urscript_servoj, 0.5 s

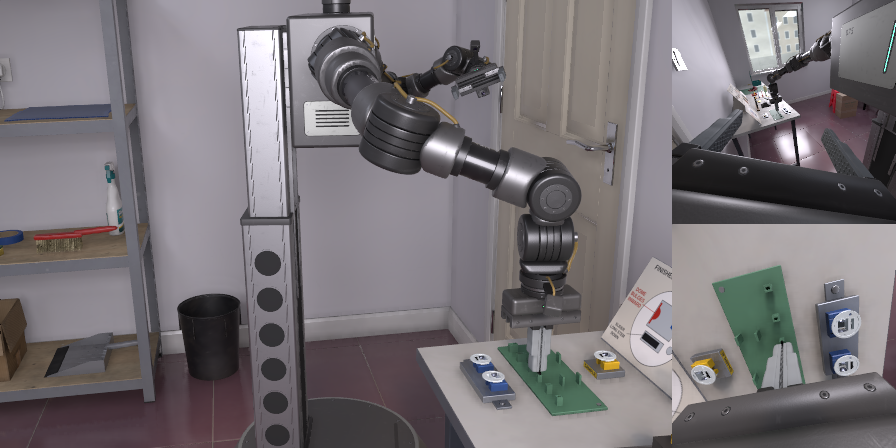R joints 46 75 -65 79 -70 -7 -12, 387 -631 35, 0 0 -100, -98 -20 0, 1. L joints 30 56 -13 121 -54 46 -137, 395 202 379, -13 -99 -7, -92 15 -36, 110. Torso joints 775. Base. Camera 135 -1702 588, -6 96 -29, 100 5 -3
servoj([0.8001, 1.3088, -1.1369, 1.3732, -1.2246, -0.1161, -0.2023]) # right
rq_move(252) # right
servoj([0.5188, 0.9814, -0.2304, 2.1136, -0.9455, 0.7997, -2.3872]) # left
rq_move(0) # left
set_torso([0.775])
set_base([0.000, 0.000, 0.0000])

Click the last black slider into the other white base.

servoj([0.8047, 1.3131, -1.1341, 1.3797, -1.2320, -0.1159, -0.1989]) # right
rq_move(254) # right
set_base([0.000, 0.000, 0.0004])
